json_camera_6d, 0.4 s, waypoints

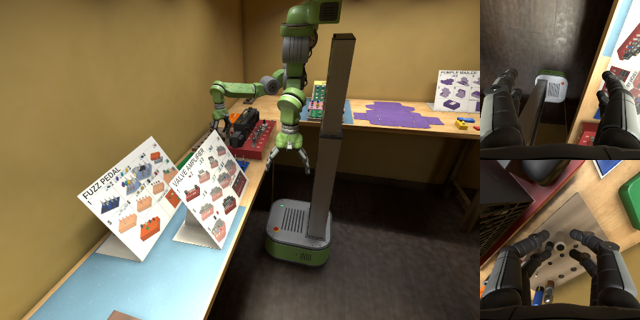R -107 -164 1483, 4 86 51, -83 31 -46, 31, tips 19 -23 147, 18 23 147, -18 23 146, -18 -23 147. L 179 27 947, 4 86 51, -98 -6 18, 126, tips 18 74 147, 18 -74 147, -18 -74 147, -18 74 147. Base. Camera 722, -4 -86 -51
{"right": {"position": [-0.107, -0.164, 1.483], "rotation": [0.555, 0.406, -0.726, -0.831, 0.315, -0.459], "gripper": 0.031, "thumb": [0.019, -0.023, 0.147], "index": [0.018, 0.023, 0.147], "middle": [-0.018, 0.023, 0.146], "ring": [-0.018, -0.023, 0.147]}, "left": {"position": [0.179, 0.027, 0.947], "rotation": [-0.184, 0.512, -0.839, -0.982, -0.059, 0.180], "gripper": 0.126, "thumb": [0.018, 0.074, 0.147], "index": [0.018, -0.074, 0.147], "middle": [-0.018, -0.074, 0.147], "ring": [-0.018, 0.074, 0.147]}, "base": [0.000, 0.000, 0.000]}

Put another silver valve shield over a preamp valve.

{"right": {"position": [-0.106, -0.143, 1.495], "rotation": [0.555, 0.405, -0.727, -0.831, 0.317, -0.457], "gripper": 0.031, "thumb": [0.019, -0.023, 0.147], "index": [0.018, 0.024, 0.147], "middle": [-0.018, 0.023, 0.147], "ring": [-0.018, -0.024, 0.147]}, "left": {"position": [0.179, 0.027, 0.947], "rotation": [-0.184, 0.513, -0.838, -0.982, -0.059, 0.180], "gripper": 0.126, "thumb": [0.018, 0.074, 0.147], "index": [0.018, -0.074, 0.147], "middle": [-0.018, -0.074, 0.147], "ring": [-0.018, 0.074, 0.147]}, "base": [0.000, 0.000, 0.000]}
